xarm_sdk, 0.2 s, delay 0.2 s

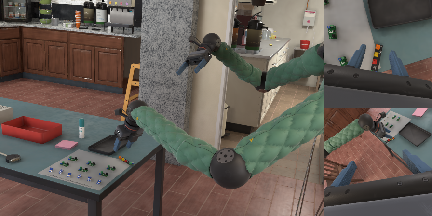R 708 -180 365, 41 70 -58, 73 -64 -26, 110. L 931 61 62, 37 -29 -88, -62 -79 0, 56. Camera 514 1445 667, 18 -94 -28, -98 -20 6
right.set_servo_cartesian([707.8, -179.8, 364.5, -155.9, -50.3, 29.7])
right.set_gripper_position(850)
left.set_servo_cartesian([931.2, 61.0, 61.8, -179.7, -28.1, -38.3])
left.set_gripper_position(430)

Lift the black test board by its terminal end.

right.set_servo_cartesian([707.6, -180.0, 364.7, -155.9, -50.3, 29.7])
left.set_servo_cartesian([935.2, 51.0, 45.7, -176.8, -28.9, -40.2])
left.set_gripper_position(245)
